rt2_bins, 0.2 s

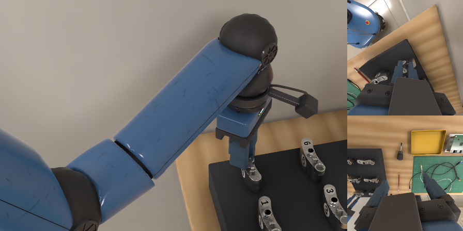R 651 57 240, 0 0 -100, 0 -100 0, 94. L 511 387 107, 0 0 -100, 77 63 0, 15. Camera 235 -134 784, 22 68 -71, 93 -36 -6

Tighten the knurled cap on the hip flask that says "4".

0 128 128 128 128 128 128 0 130 129 128 128 128 67 230
